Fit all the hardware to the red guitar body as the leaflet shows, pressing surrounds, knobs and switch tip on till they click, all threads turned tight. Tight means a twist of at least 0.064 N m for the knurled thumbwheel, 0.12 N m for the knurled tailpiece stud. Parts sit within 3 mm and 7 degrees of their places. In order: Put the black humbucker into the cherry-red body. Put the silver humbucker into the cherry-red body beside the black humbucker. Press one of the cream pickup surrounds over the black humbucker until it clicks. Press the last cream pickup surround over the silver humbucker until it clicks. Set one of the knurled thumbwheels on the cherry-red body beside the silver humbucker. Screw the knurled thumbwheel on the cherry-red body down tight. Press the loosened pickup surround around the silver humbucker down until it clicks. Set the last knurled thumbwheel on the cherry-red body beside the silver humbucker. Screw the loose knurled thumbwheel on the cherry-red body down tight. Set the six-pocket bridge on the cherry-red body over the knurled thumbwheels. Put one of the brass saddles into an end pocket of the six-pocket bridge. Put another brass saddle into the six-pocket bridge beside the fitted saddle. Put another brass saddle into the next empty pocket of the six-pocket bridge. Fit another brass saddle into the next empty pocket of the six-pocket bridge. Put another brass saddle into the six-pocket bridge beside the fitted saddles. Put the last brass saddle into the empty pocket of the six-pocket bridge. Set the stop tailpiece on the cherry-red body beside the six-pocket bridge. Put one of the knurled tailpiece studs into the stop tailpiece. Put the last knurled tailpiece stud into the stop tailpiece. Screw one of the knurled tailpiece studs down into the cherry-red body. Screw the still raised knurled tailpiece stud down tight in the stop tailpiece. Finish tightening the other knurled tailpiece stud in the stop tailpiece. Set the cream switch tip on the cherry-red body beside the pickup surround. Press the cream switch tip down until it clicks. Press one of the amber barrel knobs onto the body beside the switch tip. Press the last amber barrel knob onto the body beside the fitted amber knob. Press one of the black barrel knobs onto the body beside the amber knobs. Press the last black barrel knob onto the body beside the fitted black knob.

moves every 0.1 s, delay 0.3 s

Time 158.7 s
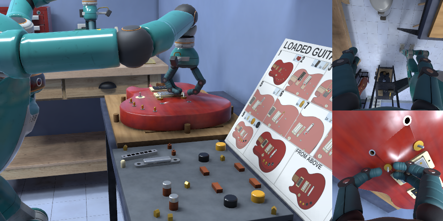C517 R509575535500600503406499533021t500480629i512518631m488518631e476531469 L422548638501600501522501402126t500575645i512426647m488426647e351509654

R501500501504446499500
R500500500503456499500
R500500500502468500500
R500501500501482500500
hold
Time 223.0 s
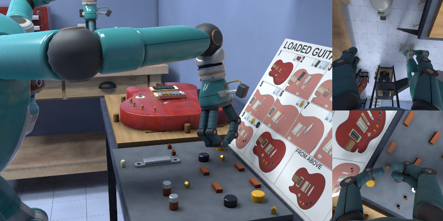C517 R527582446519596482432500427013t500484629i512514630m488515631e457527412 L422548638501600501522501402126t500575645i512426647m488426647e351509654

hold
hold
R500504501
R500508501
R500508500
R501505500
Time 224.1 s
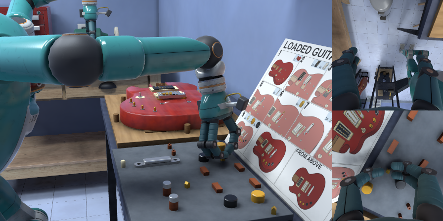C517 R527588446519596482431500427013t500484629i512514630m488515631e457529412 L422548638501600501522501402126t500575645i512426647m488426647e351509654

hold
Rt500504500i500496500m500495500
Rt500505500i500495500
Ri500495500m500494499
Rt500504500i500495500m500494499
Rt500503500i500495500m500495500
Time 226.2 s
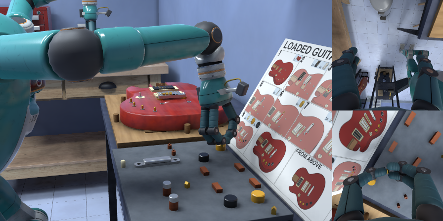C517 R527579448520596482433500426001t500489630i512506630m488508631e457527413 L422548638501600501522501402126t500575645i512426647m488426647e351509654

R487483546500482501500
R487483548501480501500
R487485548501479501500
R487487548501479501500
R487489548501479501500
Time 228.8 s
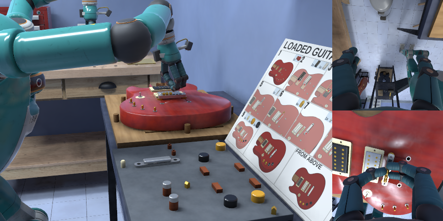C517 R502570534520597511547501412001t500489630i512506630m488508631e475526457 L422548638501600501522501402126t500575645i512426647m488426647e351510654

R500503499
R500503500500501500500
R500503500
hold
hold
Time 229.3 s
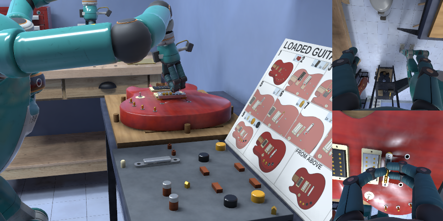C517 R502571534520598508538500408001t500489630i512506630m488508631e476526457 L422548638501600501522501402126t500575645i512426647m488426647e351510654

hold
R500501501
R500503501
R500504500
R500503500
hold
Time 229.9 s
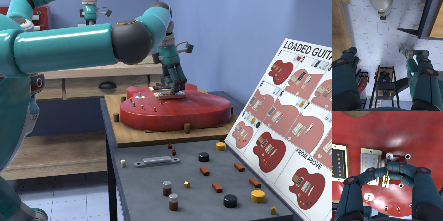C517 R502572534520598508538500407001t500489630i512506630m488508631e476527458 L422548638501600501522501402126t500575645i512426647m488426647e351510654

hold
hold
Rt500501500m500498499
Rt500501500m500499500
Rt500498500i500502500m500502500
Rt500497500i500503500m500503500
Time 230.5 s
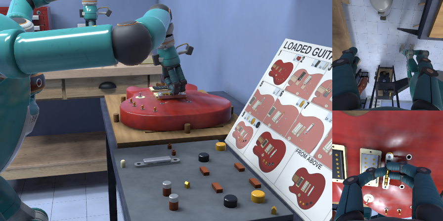C517 R502574534520598508538500407001t500489630i512506630m488508631e476527458 L422548638501600501522501402126t500575645i512426647m488426647e351510654

Rt500495500i500507500m500506500
Rt500497500
hold
hold
R500496499
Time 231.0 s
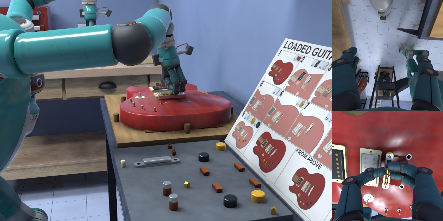C517 R502574534520598508538500407007t500486630i512509630m488511631e476527458 L422548638501600501522501402126t500575645i512426647m488426647e351510654

R501489498
R502484492500502500500i500501501
R504483484501505500500
R507486472501509500500m500499499
R510489461501513500500
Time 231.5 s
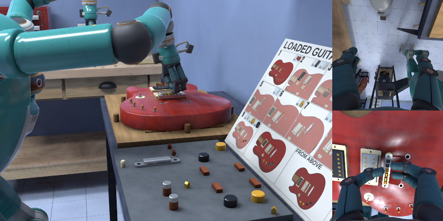C517 R502571534521598508538500407012t500485630i512513630m488515631e476526457 L422548638501600501522501402126t500575645i512426647m488426647e351510654

R512493454501516500500
R513496450501519500500
R513498448501520499500
R513500448501521499500e485497464
R513502449501522499500e484496467
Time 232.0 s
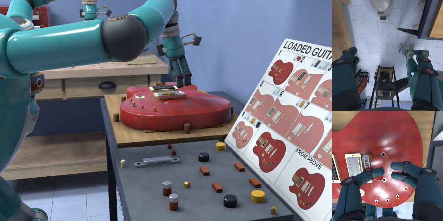C517 R507564517522597506519502402012t500485630i512514631m488514631e473523444 L422548638501600501522501402126t500575645i512426647m488426647e351510654

R512503450501522499500
R512503452501522499500
R512503453501522499500
R512504453500522499500
R512504454500522498500
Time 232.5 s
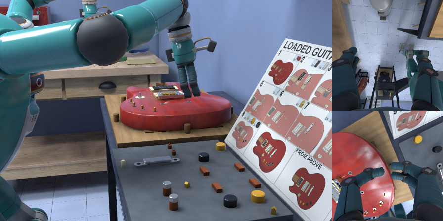C517 R514565489525597499479504402012t500485630i512514631m488514631e465522425 L422548638501600501522501402126t500575645i512426647m488426647e351510654

R512505454500522498500
R512505454500522498500
R512506454500522498500
R512506453500522498500
R512507453500522498500e491499491
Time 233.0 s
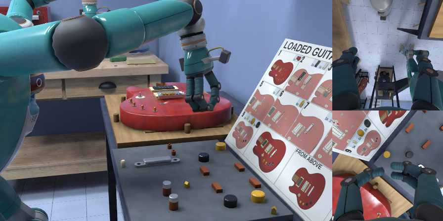C517 R521567463525596490441507419012t500485630i512514631m488514631e457522414 L422548638501600501522501402126t500575645i512426647m488426647e351510654

R512507453500522498500e493499493
R512507451500522498500e495500495
R513508450499522498500
R513508450499521498500
R513508450499521498500
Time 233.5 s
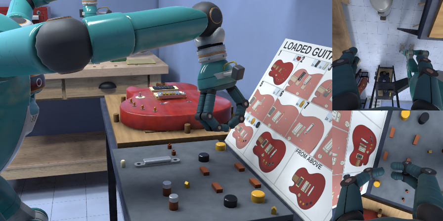C517 R528570437522596481414510450012t500485630i512514631m488514631e453523409 L422548638501600501522501402126t500575645i512426647m488426647e351509654

R513509450499520498500
R513509451499518499500
R511510454498516499500
R509513462498513499500
R507515472499509499500
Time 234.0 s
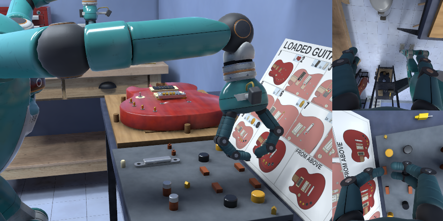C517 R535575410515595473401512488012t500485630i512514631m488514631e454525410 L422548638501600501522501402126t500575645i512426647m488426647e351510654

R505515484499505499500
R502512493
R501508498
R500505500
hold
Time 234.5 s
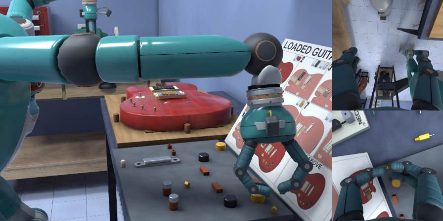C517 R539582391510595470401513509012t500485630i512514631m488514631e460530416 L422548638501600501522501402126t500575645i512426647m488426647e351510654

hold
hold
R500504500
R500509499
R500509499
R500506500
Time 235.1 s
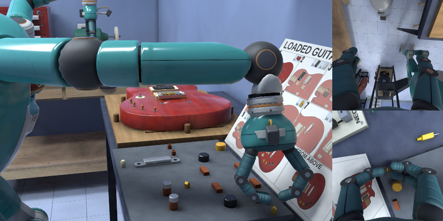C517 R540585391510595469401514509012t500485630i512514631m488514631e460531416 L422548638501600501522501402126t500575645i512426647m488426647e351510654

R500503501
R500502501
hold
hold
hold
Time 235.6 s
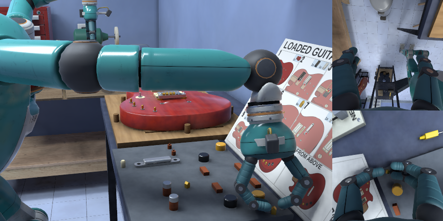C517 R540588391510595469401514509012t500485630i512514631m488514631e460533416 L422548638501600501522501402126t500575645i512426647m488426647e351510654

Rt500505500i500495500m500495500
hold
Rt500505500i500494500m500495500
Rt500504500i500494500m500495500
Rt500504500i500495500m500495500
Rt500500499i500500499m500499499
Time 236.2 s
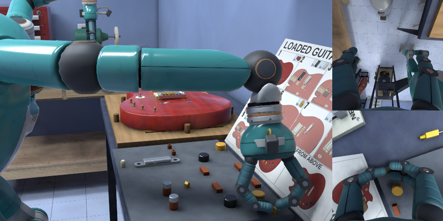C517 R540588391510595469401514509004t500489630i512510631m488510631e460533416 L422548638501600501522501402126t500575645i512426647m488426647e351510654

Rt500500498
Rm500499498
Rt500502499i500499500m500497499
hold
hold
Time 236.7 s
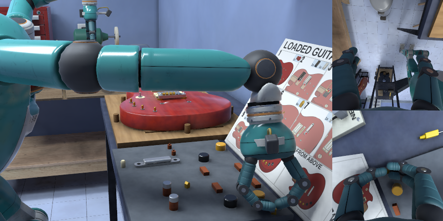C517 R540588391510595469401514509001t500490629i512507630m488509631e460533416 L422548638501600501522501402126t500575645i512426647m488426647e351510654

R500495500
R500488500t500501500
R500480501
R499477505500499500500
R497478514500496500500t500501500
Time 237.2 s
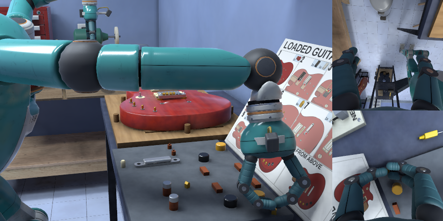C517 R540587391510595469401514509000t500491629i512506630m488507631e460532416 L422548638501600501522501402126t500575645i512426647m488426647e351510654

R495482523501492500500i500499500
R492486533501489500500
R490489541501486500500
R488491547501483501500m500499500
R488491550501481501500
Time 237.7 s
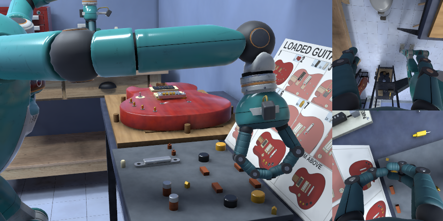C517 R538576398513595471401514501000t500492629i512505630m488506630e457527413 L422548638501600501522501402126t500575645i512426647m488426647e351510654

R488492551501479501500e494492496
R488492552501478501500e497492499
R488492550501478501500
R488493549501478502500
R489492548501478501500
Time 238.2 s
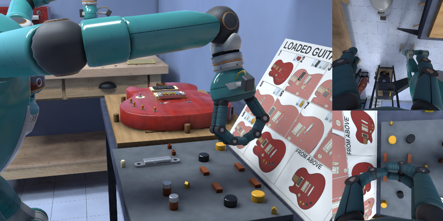C517 R531570425522595477407513467000t500492629i512505630m488505630e452523408 L422548638501600501522501402126t500575645i512426647m488426647e351509654

R489494547501477501500
R489494547501477501500
R490495547500478502500
R490495546500478501500
R489495546501478501500
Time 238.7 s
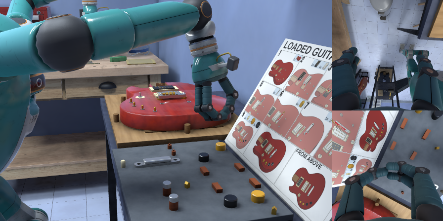C517 R525567452528595488429512431000t500492629i512505630m488505630e453522410 L422548638501600501522501402126t500575645i512426647m488426647e351510654

R489495546501478501500e511498515
R489496547500478501500e513497518
R489497548500478501500
R489498548500478501500
R489497549500477501500
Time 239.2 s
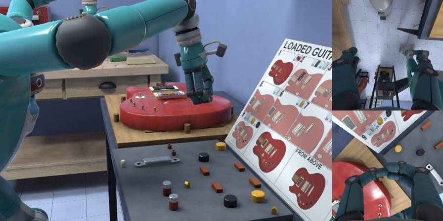C517 R519564477529596500463511408000t500492629i512505630m488505630e459522417 L422548638501600501522501402126t500575645i512426647m488426647e351510654

R489497550500477501500
R488499551500479501500
R488501552500480501500
R488503551500480500500
R489505548500482500500
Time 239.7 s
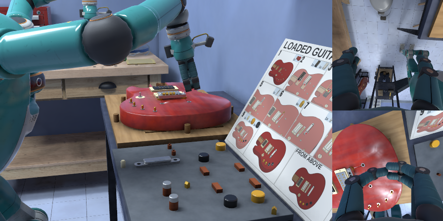C517 R512563504525596511504510401000t500492629i512505630m488505630e468523430 L422548638501600501522501402126t500575645i512426647m488426647e351509654

R491507542500486500500
R492510534500489500500
R495512522500493500500e503502515
R497512512500496500500e502503509
R499509505e501504503
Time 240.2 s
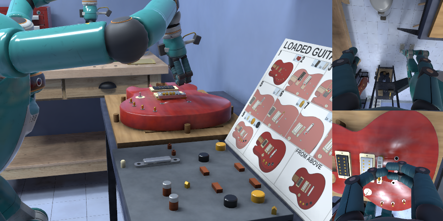C517 R506565530520597517535509407000t500492629i512505630m488505630e474525449 L422548638501600501522501402126t500575645i512426647m488426647e351509654

R500507501
hold
hold
hold
R500492500m500501500
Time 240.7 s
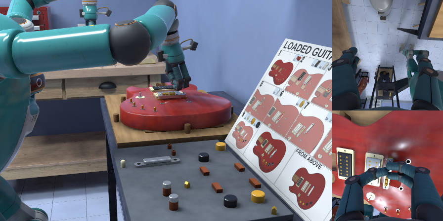C517 R505570535519597518540509409000t500492629i512505630m488505630e475527454 L422548638501600501522501402126t500575645i512426647m488426647e351510654

R500484500t500497500i500504500m500504500
R500479500t500494500i500508500m500508500
R500481500t500493500i500509500m500508500
R500488500
hold
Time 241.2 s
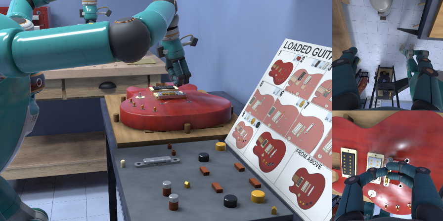C517 R505566535519597518540509409000t500491629i512507630m488507630e475525454 L422548638501600501522501402126t500575645i512426647m488426647e351510654

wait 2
B500499500
B501495497
B503487491
B505479484
B507474480
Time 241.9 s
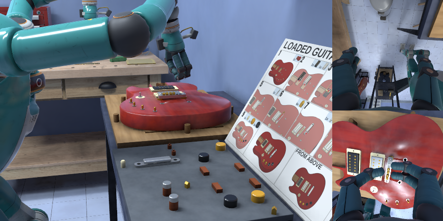C517 R505561535519597518540509409012t500485629i512514630m488514630e475523455 L422549638501600501522501402126t500575645i512426647m488426647e351510654

B508472480
B507473481
B505478484
B503486490
hold
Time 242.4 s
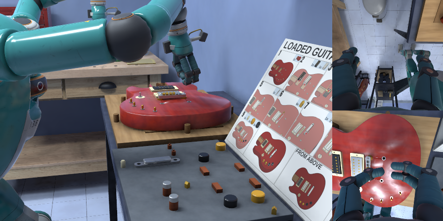C517 R511562516520597517535509407012t500485629i512514630m488514630e476523438 L434548624501600501516501401126t500575645i512426647m488426647e364510644

hold
hold
hold
hold
hold
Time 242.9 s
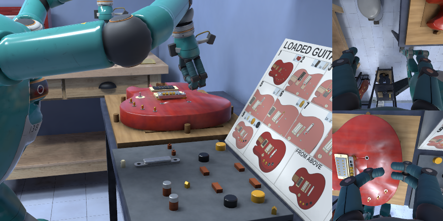C517 R513562505520596517532510406012t500485629i512514630m488514630e476523428 L440548616501600501513501401126t500575645i512426647m488426647e371510637

hold
R500500500
R501500495500502500500
R502500488500504500500
R505501479500508500500
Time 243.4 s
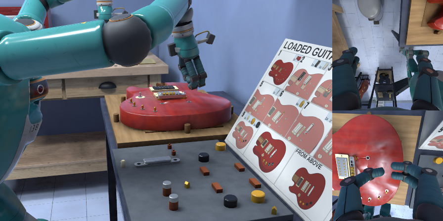C517 R513561506520597517532509406012t500485629i512514630m488514630e476523429 L440548616501600501513501401126t500575645i512426647m488426647e371510638

R507503470499512500500
R509506460499517499500
R510508453499521499500
R510508450499524500500
R511507450499526500500
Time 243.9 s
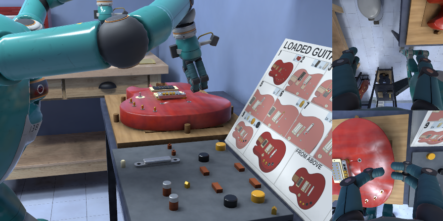C517 R515562497522597514521509403012t500485629i512514630m488514630e475523422 L440548616501600501513501401126t500575645i512426647m488426647e371510638

R511507451498526500500
R511507452498526500500
R510507453498526500500
R510507454498526500500
R511508455498526500500
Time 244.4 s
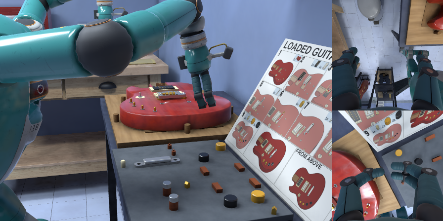C517 R521566470526597501476507403012t500485629i512514630m488514630e469524408 L440548616501600501513501401126t500575645i512426647m488426647e371510638

R511507455499526500500e493497490
R510507455499526500500
R510506455499526501500
R511507454498526501500
R511508453498526501500
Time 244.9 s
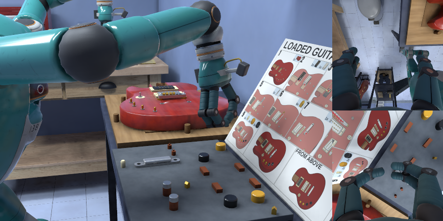C517 R527570445522597486433505426012t500485629i512514630m488514630e464524400 L440549616501600501513501401126t500575645i512426647m488426647e371510638

R511508451498526501500
R512508450499526500500
R512508450499524500500
R511509451499522501500
R510511456499519501500
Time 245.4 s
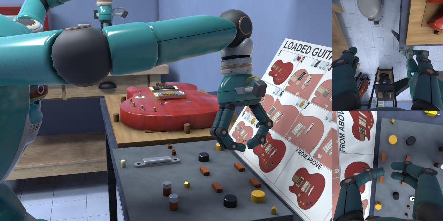C517 R533574419510597476406502467012t500485629i512514630m488514630e463525398 L440548616501600501513501401126t500575645i512426647m488426647e371510638

R508513464499515500500
R505513477499509500500
R503513488499504500500
R502510495
R501506499
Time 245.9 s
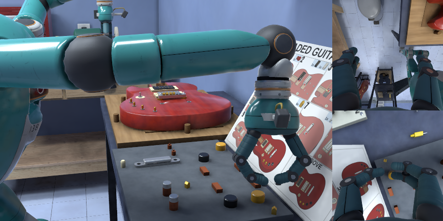C517 R539580394498597474400500506012t500485629i512514630m488514630e466529402 L440548616501600501513501401126t500575645i512426647m488426647e371510638

R500503500500500499500
hold
hold
hold
R500504500
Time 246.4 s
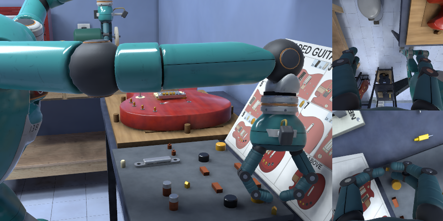C517 R540585391498596473400500510012t500485629i512514630m488514630e467531403 L440548616501600501513501401126t500575645i512426647m488426647e371510638

R500508500
R501509500
R501506500
R500504500
hold
